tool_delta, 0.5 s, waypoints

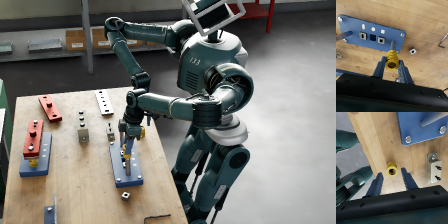R -88 1089 1523, 0 100 0, -98 0 -19, 48. L -125 998 1245, -19 98 -4, 22 0 -98, 31. Base. Camera 1154, 1 56 83, 100 -2 0

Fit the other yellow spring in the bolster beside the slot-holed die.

R500500528500500500460 L507501537500500501469 B500500500
